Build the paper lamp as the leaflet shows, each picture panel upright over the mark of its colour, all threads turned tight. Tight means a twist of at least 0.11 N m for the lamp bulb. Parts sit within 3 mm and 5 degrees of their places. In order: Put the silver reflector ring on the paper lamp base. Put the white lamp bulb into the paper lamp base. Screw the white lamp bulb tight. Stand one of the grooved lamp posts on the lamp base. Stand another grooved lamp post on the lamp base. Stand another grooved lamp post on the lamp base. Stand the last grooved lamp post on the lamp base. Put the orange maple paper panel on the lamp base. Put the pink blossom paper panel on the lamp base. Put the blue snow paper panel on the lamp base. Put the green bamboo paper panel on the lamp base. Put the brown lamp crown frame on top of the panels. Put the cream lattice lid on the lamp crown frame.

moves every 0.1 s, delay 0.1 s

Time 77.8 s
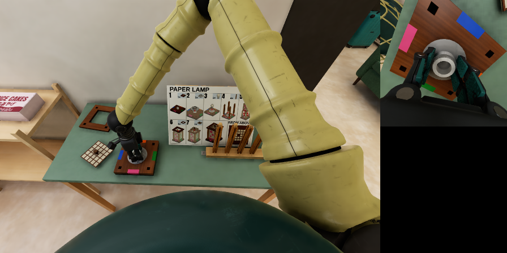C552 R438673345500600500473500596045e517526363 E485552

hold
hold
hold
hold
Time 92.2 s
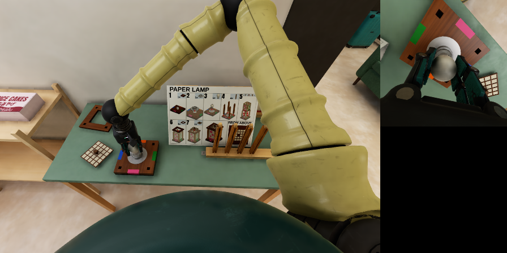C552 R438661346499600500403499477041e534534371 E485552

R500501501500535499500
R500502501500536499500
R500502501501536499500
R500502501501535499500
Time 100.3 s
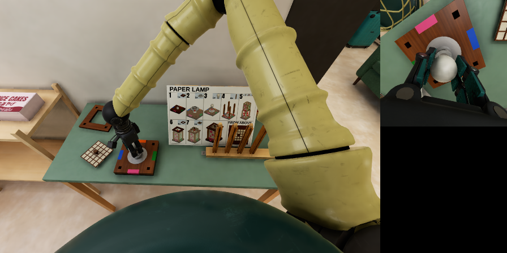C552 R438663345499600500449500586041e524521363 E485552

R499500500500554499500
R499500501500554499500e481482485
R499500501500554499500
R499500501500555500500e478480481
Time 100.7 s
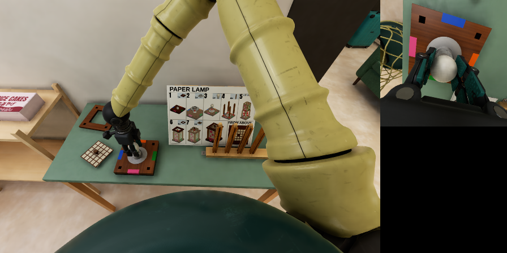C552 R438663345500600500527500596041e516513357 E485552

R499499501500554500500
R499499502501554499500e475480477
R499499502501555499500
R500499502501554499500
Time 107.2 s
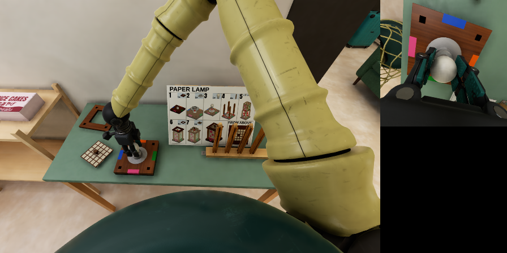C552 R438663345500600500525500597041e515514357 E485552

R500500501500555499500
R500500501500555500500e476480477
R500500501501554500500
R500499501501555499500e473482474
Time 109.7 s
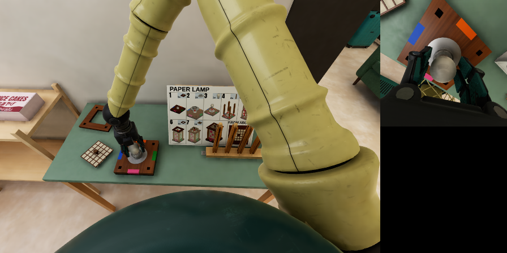C552 R438664345500600500584500555056e508508350 E485552

R500501499500446500500
R500501500500446501500e524521521
R500500500499446500500
R500500500499446500500e520521517
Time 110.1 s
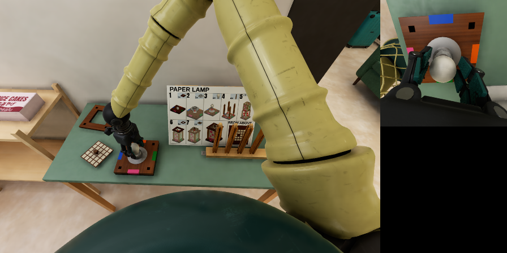C552 R438664346500600500517500599056e518517360 E485552

R499500499500447500500e517519514
R499500499500447500500
R500500499500448500500e512516510
R500500500500449501500
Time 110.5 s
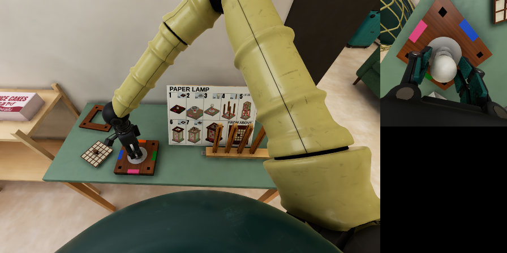C552 R438663346500600500441500581056e525524365 E485552

R501501500499449500500e512515509
R499500500500449500500e510515508
R500500500500448500500
R500500499500448500500e509512506
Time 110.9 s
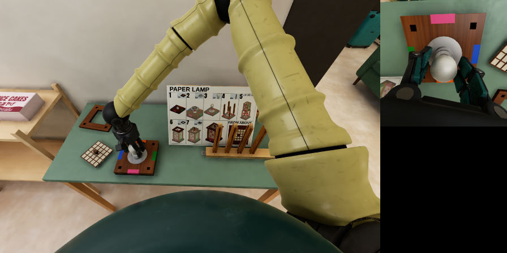C552 R438664346500600500401500516056e529530368 E485552

R500500499500449500500
R500501500499449500500e508512506
R499500500499448500500e509512506
R500500500500458501500
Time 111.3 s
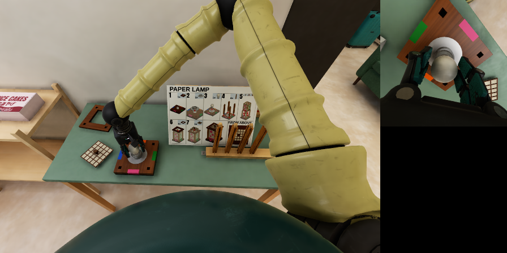C552 R438664346500600500419500442056e533536371 E485552

R500500500500475500500
R500499500500489500500
hold
R500500500
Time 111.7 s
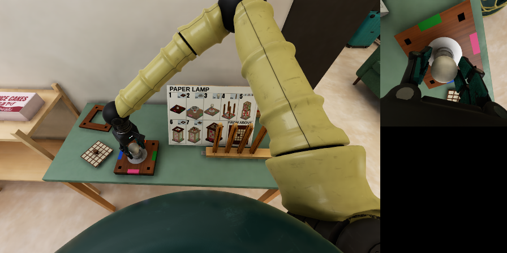C552 R438664346500600500435500424056e534536371 E485552

R500500500500500500500
hold
hold
R500500500500504500481e501502501
R500500500500511500500e499501500
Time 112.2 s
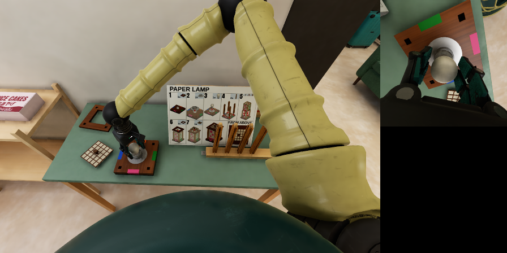C552 R438664346500600500433500426055e534536371 E485552

R500500500500527500500e497496498
R500500500501543500500e496492497
R500500500501550500500
R500500500500552499495e492488495
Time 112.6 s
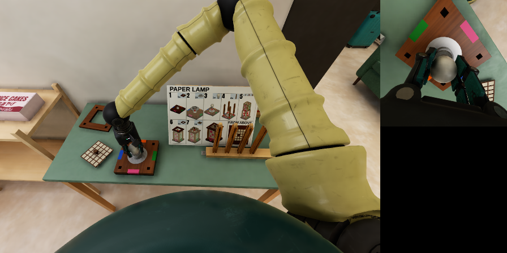C552 R438664345499600500404500472041e532534370 E485552

R500500500500552499500
R500500500500552500500e491488494
R500500500500551499500e491489494
R500500501500551499500e490488493
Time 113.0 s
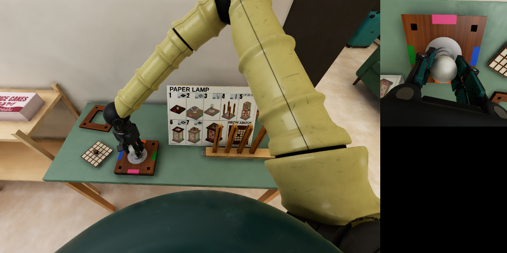C552 R438664345500600500412500548041e528529367 E485552

R500500501500552499500e489486492
R500500501500552499500e487485491
R500499501500552499500e487485490
R500499501500553499500
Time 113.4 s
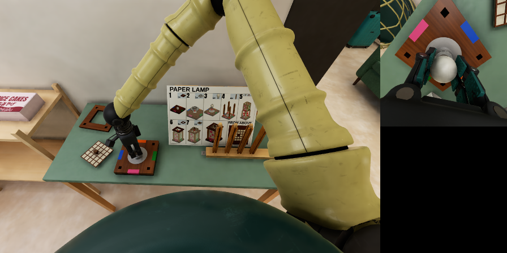C552 R438664345499600500471500596041e523522364 E485552

R500499501500555499500e483483487
R500499501500555499500
R500499501500554499500e481481483
R500499501500554499500e480481482
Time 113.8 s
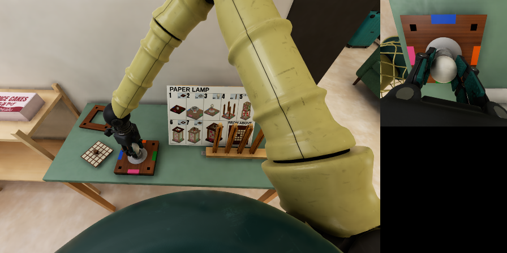C552 R438664345500600500551500586041e515514357 E485552

R500499501500548500500
R500499501501536500500e484486485
R500499501501528499500
R500499502500526500500
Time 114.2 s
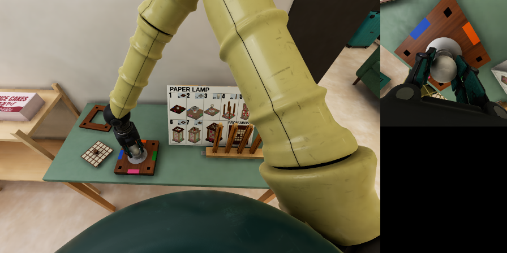C552 R438664345500600500590500543041e508508351 E485552

R500499501500525499500
R500499502501525499500
R500499502501525499500e487491487
R500499502501525499500
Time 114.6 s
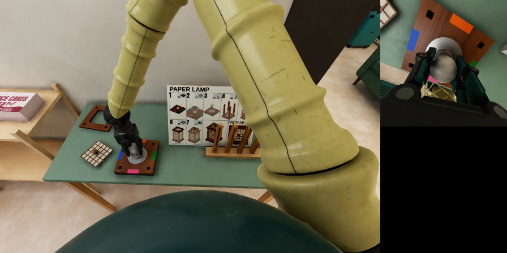C552 R438665345500600500600500506041e502505346 E485552

R500499502500525499500
R500498502500525499500
R500498502500525499500
R500498502501525499500e487493487
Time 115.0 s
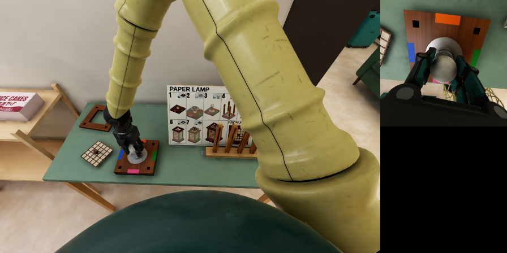C552 R438665345499600499595500469041e497501340 E485552

R500498502501526499500
R500498502500526499500
R500498502500522499500
R500498501500515499500
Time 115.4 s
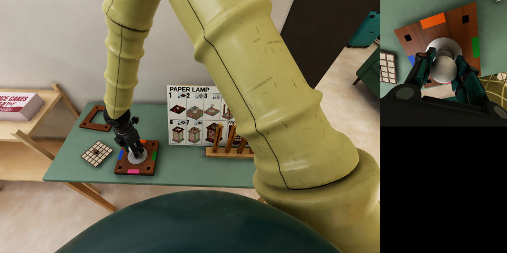C552 R438665345500600500579500438042e492500335 E485552

R500500500500494501500
hold
hold
R500500500
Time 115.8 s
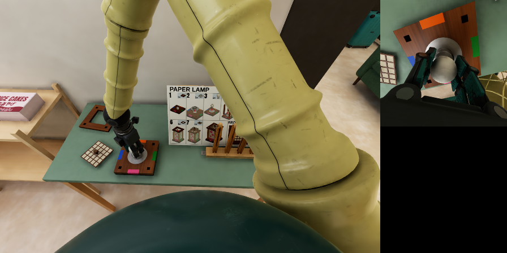C552 R438665345500600500581500442041e492500335 E485552

hold
R500500500500499500517
hold
hold
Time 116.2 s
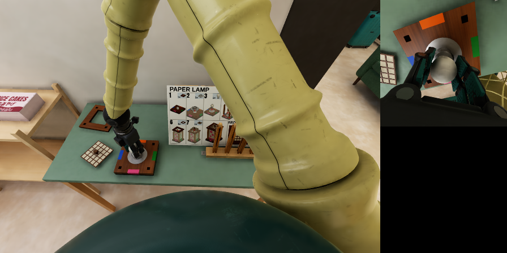C552 R438665345500600499582500442059e492500335 E485552

hold
hold
hold
R500487500e509492499
R501473500e519482497
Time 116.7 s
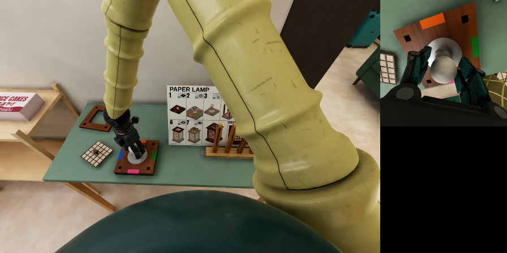C552 R438664345500600500582500443058e494499335 E485552

R507461500500499501500e529474496
R515458500500497500500e537471496
R528463502500495500500e543472498
R540471503500493500500e547476500
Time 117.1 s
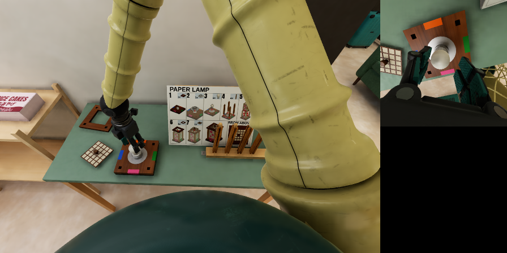C552 R443648346499600500584501445058e508487333 E485552

R547477504500492500500e550479501
R550480504499492499500
R550481503499491499500
R550482503500491499500e553486498
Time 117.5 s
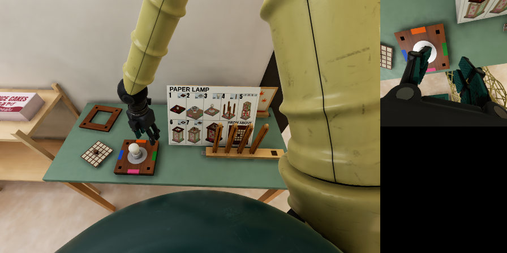C552 R463638347499600500590501456058e530478333 E485552

R550483503500490499500
R551483504500490500500
R551483504500490500500e560492494
R550483504500490499500e562495493
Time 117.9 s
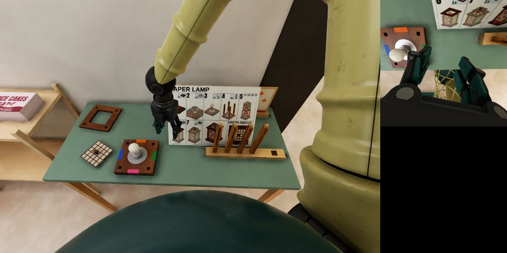C552 R485630349499600501595502470058e556473330 E485552

R549483504500490499500e562497489
R549483504500490499500e564500486
R550483503500491499500e564502483
R551485504500492499500e563504479
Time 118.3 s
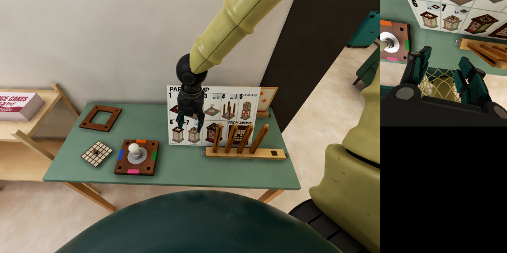C552 R507622351499600501599502484058e585473324 E485552

R551488504500492499500e560507477
R548491504500493499500e555509478
R537499503500495499500e537509486
R524507502500497498500e518507495
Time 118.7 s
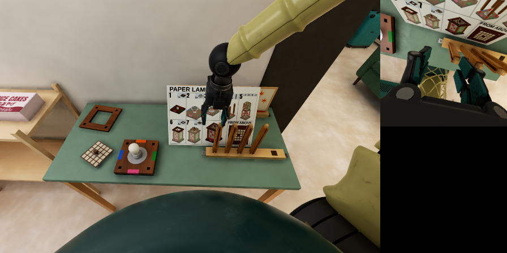C552 R528618353498600501600502495058e609477316 E485552

R511507502e505503500
Re499500501
hold
R500500499500500500500
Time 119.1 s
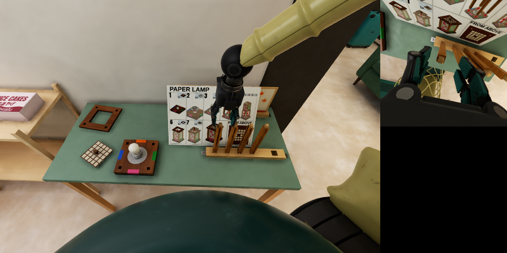C552 R533620353500600501600500497058e611478316 E485552

R500500500
R499502500500500500482
R497510500
R495521499
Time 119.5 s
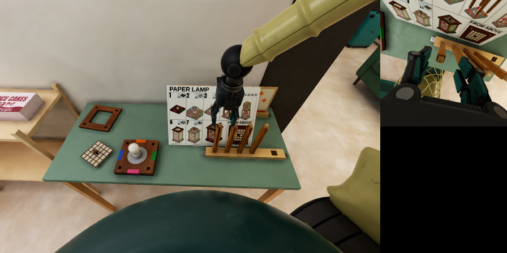C552 R532621353499600501600501497042e609478317 E485552

R495530500
R498535500
R500531499e479509524
R500523499500500500500e486508518
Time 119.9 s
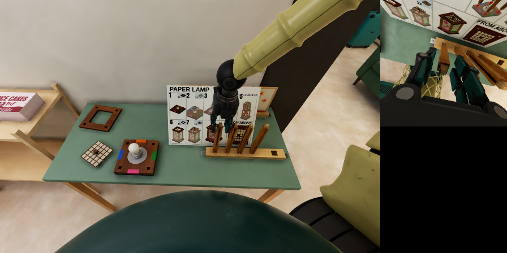C552 R531634353500600500600500497040e598480328 E485552

R500512499e491504509
Re497500502
hold
hold
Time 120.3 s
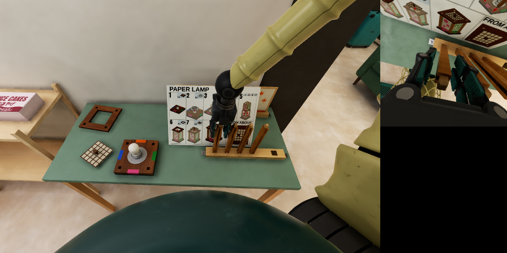C552 R531639353500600500600500497040e595482330 E485552

R500500500500500500460
hold
hold
hold
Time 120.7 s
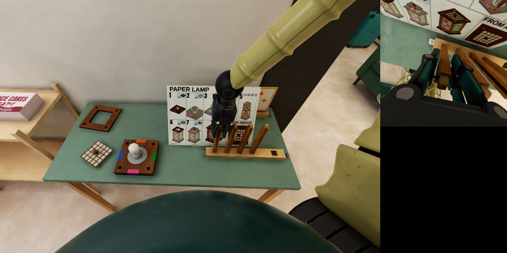C552 R531639353500600500600500497019e595482330 E485552

hold
hold
R499488500
R496476500
R481473501
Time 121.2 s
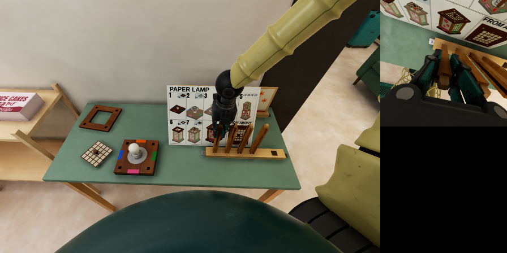C552 R531635353500600500600500497019e598480326 E485552

R464477504e487495501
R454484507e474497510
R450490506e466499514
R450494505e462500515
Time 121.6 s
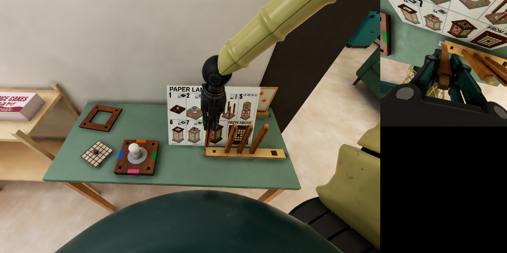C552 R515627355500600500600500497019e587478329 E485552

R450495505e461501514
R449496505e462503514
R449496506e462504513
R449496506e462505511
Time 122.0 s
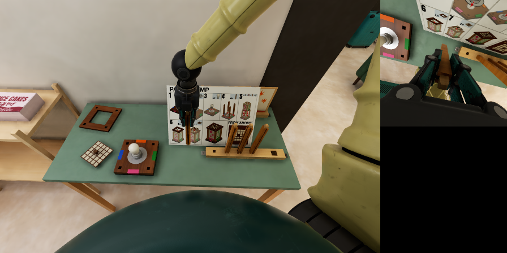C552 R493624357500600500600500497019e569478335 E485552

R450497505e462506511
R450498505e462507510
R450500506e462509510
R451504506e461511510
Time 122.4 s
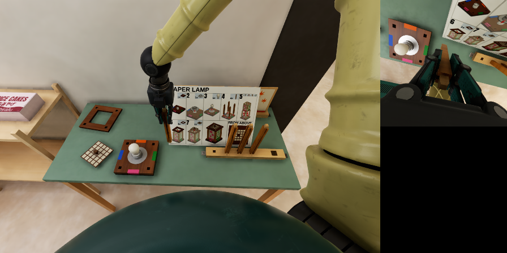C552 R471623359500600500600500497019e552481340 E485552

R456508505e463512509
R471513503e472512508
R486515501e482509506
R497510500e492505504
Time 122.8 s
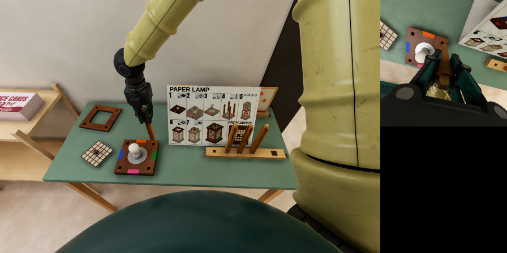C552 R456627361500600500600500497019e540486343 E485552

R500504500e498501501
hold
hold
hold
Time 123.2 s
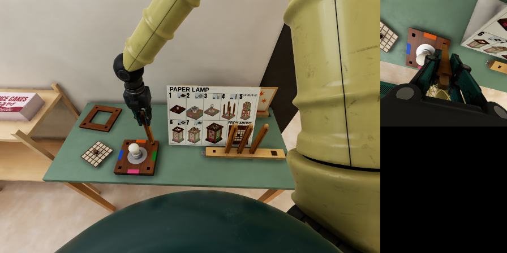C552 R455629361499600500600501497019e539486343 E485552

R501502501
R501504501
R501505501
R500505501
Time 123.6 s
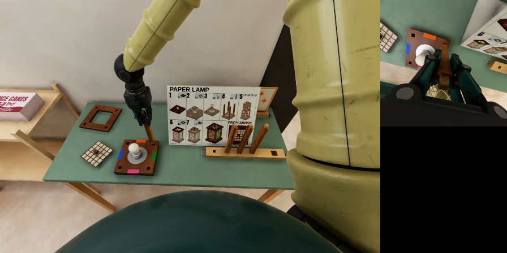C552 R455631361499600500600501497019e538487344 E485552

R500505500
R500505500
R500505500
R500506500
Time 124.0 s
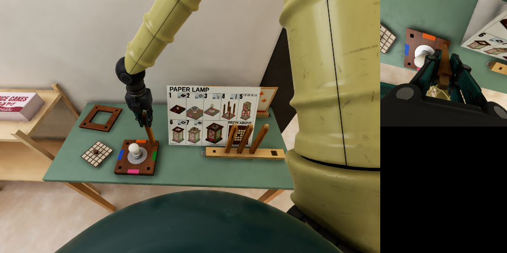C552 R455633361499600500600501497019e537488345 E485552

R500506500
R500505500
R500505500
R500505499e498504503
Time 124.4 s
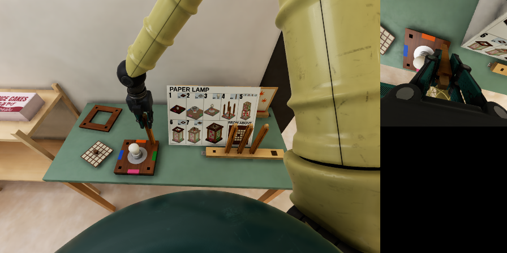C552 R455636361499600500600501497019e535489345 E485552

R500504499e499503502
R500502500e499501501
Re500501500
hold
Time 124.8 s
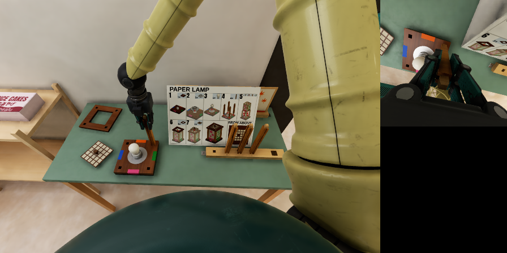C552 R455637361499600500600501497019e535490346 E485552

hold
R500500500
hold
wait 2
R500500500500500500521
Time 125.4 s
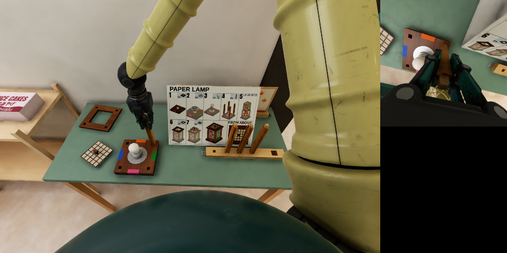C552 R455637361499600500600501497019e535490346 E485552

hold
hold
hold
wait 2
R500487500
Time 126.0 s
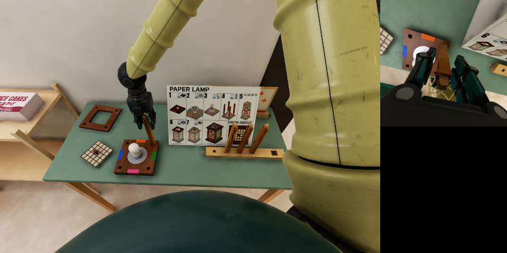C552 R455637361499600500600501497040e535490346 E485552

R500472500
R501458499e522482488
R504451498e529480486
R513449499e536479483
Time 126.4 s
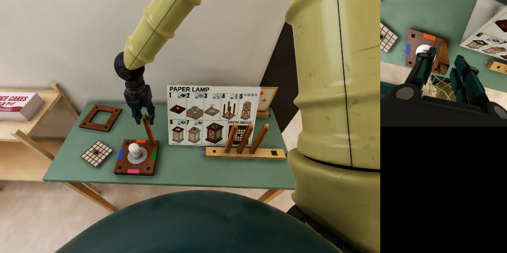C552 R456623361499600500600501497040e544483340 E485552

R524454498e542481482
R537466496e547485483
R546478495e550489484
R552491495e550494486
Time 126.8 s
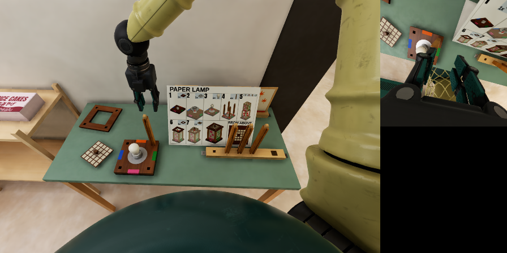C552 R468606360499600500600501497040e564475333 E485552

R554500495e548497487
R554505494e546500488
R554507494e545502487
R554508494e545503486
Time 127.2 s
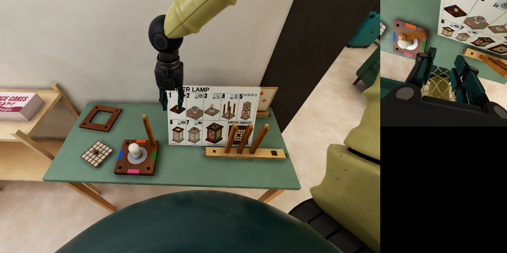C552 R491605358499600500600501497040e586475327 E485552

R554508494e546505484
R554508494e546507483
R554508494e546509481
R554509495e546510479
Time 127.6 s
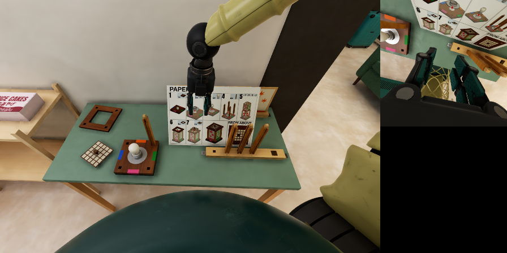C552 R515609356499600500600501497040e607478319 E485552

R553510494e546513478
R552512494e543514478
R549516495e538515480
R536518496e525513489
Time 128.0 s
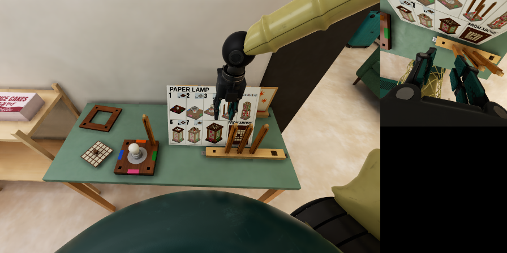C552 R538614354498600500600502497040e627485310 E485552

R522518497e511508498
R510512499e502502501
hold
hold
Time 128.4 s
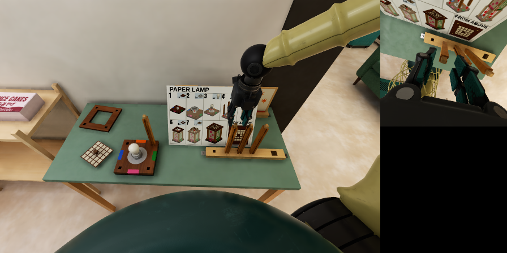C552 R546620353499600500600501497040e630487309 E485552

hold
R500511499
R500523498
R500532499e487507524
